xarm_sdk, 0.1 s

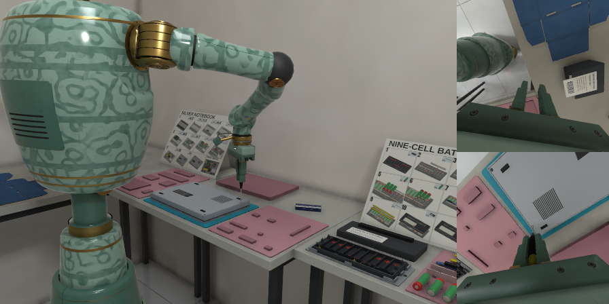R 388 -315 119, 0 1 -100, 66 75 0, 12. L 264 386 199, 1 0 -100, 76 64 1, 22. Base. Camera -789 -831 506, 88 42 -22, 43 -90 1
right.set_servo_cartesian([388.2, -315.3, 119.4, 179.8, -0.2, 139.0])
right.set_gripper_position(93)
left.set_servo_cartesian([264.5, 386.3, 199.2, 179.7, 0.2, 130.2])
left.set_gripper_position(172)
base.move(0.0, 0.0, 0.0)

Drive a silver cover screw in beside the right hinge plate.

right.set_servo_cartesian([387.5, -315.5, 121.8, 180.3, -0.3, 169.6])
right.set_gripper_position(3)
left.set_servo_cartesian([264.4, 386.4, 199.2, 179.7, 0.2, 130.2])
base.move(-0.2, 0.1, 0.0)
